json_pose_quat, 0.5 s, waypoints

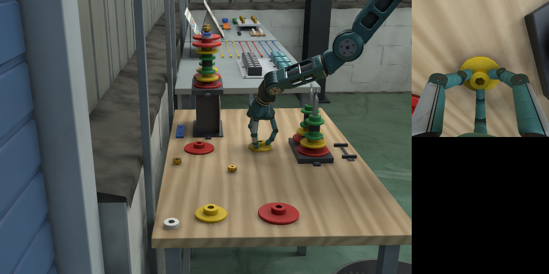R 536 -74 28, -1 1 -100, -70 71 1, 33, tips 0 -26 152, 21 12 152, -22 12 152. Base. Camera 313 1556 650, 24 -91 -35, -97 -25 -1
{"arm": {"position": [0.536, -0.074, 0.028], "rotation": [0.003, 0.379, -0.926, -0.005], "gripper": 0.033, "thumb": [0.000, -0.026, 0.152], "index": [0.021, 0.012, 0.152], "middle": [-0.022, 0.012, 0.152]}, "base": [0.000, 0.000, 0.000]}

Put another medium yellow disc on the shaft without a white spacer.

{"arm": {"position": [0.525, -0.072, 0.142], "rotation": [0.002, 0.418, -0.908, -0.004], "gripper": 0.019, "thumb": [0.000, -0.014, 0.147], "index": [0.006, 0.004, 0.145], "middle": [-0.007, 0.004, 0.145]}}
